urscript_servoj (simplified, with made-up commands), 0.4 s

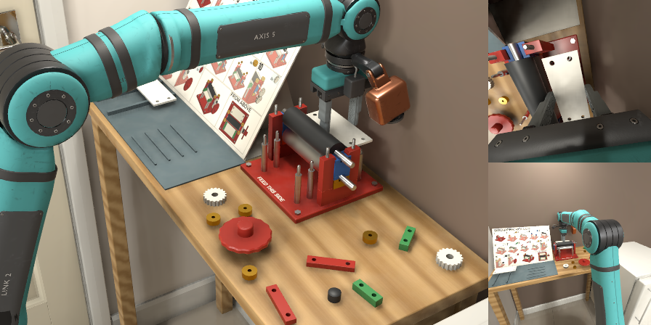R joints 4 15 80 0 85 92, 812 -55 109, 0 0 -100, 99 -11 0, 55. Base. Camera -31 -902 837, 49 66 -57, 81 -59 0
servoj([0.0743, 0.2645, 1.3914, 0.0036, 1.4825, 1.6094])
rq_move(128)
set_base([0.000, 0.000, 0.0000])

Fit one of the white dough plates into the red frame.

servoj([0.0735, 0.2654, 1.4125, 0.0034, 1.4605, 1.6101])
rq_move(152)
